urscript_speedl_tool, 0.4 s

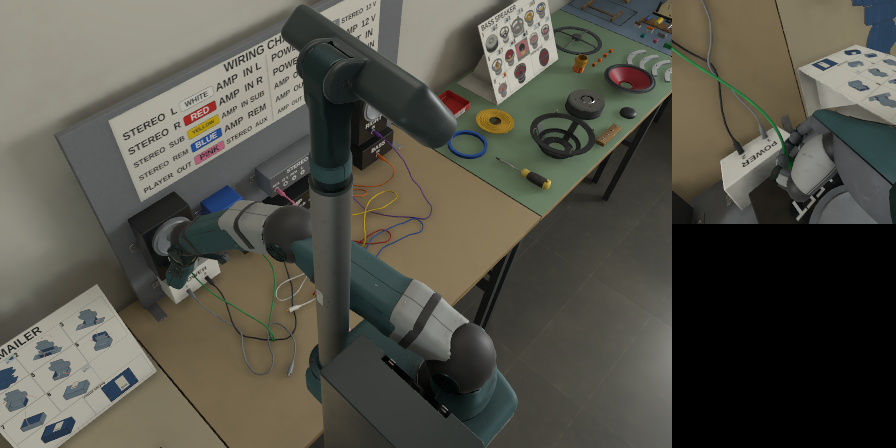R -375 1164 823, 0 70 71, -57 58 -58, 0, tips 19 39 105, 20 52 106, 7 45 63. Base. Camera 1326, 0 77 64, 100 0 0

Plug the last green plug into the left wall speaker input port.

speedl(in_tool([-0.002, 0.001, 0.000, 0.00, 0.00, 0.00]), a=5)
rq_move(255)
set_thumb([-0.002, -0.017, 0.008])
set_index([-0.004, 0.019, 0.009])
set_middle([0.000, 0.000, 0.005])
set_base([0.000, 0.000, 0.000])
